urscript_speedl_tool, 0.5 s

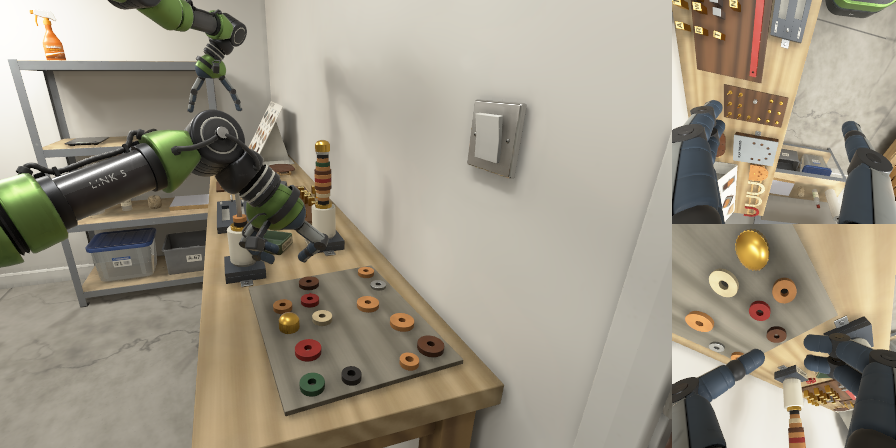R -83 289 580, 8 92 38, -98 -1 21, 38, tips 0 -28 130, 12 27 131, -12 27 131. L -387 86 1258, 0 100 0, -92 0 -40, 126, tips 0 75 145, 12 -74 147, -12 -74 147. Base. Camera 383, 0 36 93, 100 0 0

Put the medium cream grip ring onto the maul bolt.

speedl(in_tool([0.071, -0.114, 0.045, 0.17, 0.01, 0.43]), a=5) # right
rq_move(178) # right
set_thumb([0.000, 0.000, 0.000]) # right
set_index([0.000, 0.000, 0.000]) # right
set_middle([0.000, 0.000, 0.000]) # right
speedl(in_tool([0.000, 0.000, 0.000, 0.00, 0.00, 0.00]), a=5) # left
rq_move(0) # left
set_thumb([0.000, 0.000, 0.000]) # left
set_index([0.000, 0.000, 0.000]) # left
set_middle([0.000, 0.000, 0.000]) # left
set_base([0.000, 0.000, 0.000])
